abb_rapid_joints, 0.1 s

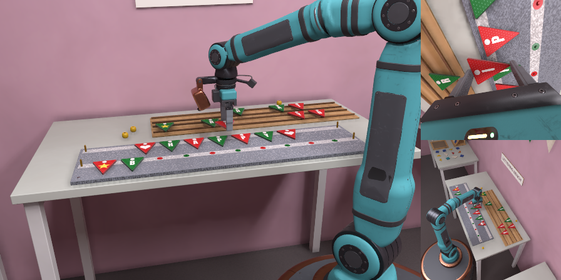R joints -20 -6 116 0 70 -55, 543 177 66, 0 -1 -100, -97 25 0, 82. Camera -554 694 499, 86 -36 -38, -39 -92 -3
MoveAbsJ [-20.3,-6.1,116.1,-0.4,70.1,-55.3], vmax, fine, tool0;
g_MoveTo 81.9;

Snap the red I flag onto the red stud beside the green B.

MoveAbsJ [-28.6,-5.5,115.6,0.0,69.8,-47.7], vmax, fine, tool0;
g_MoveTo 72.0;
